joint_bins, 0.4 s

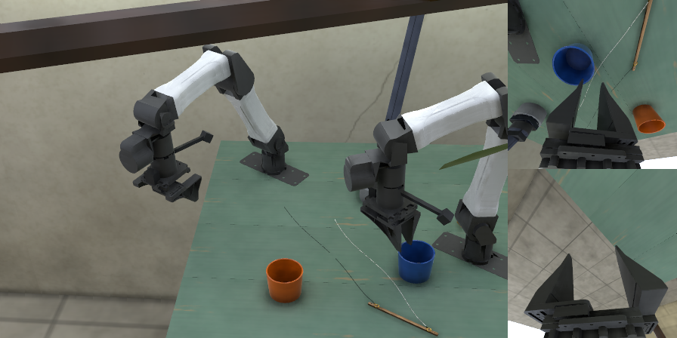R joints 1 28 71 84 90 -2, 398 -296 121, -5 1 -100, -5 100 1, 75. L joints 38 -10 117 75 89 -63, 236 206 107, -3 1 -100, 98 -19 -3, 30. Camera 1321 774 1126, -61 -56 -56, -65 76 -5

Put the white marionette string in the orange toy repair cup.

128 128 128 128 128 128 255 180 152 118 103 132 178 103
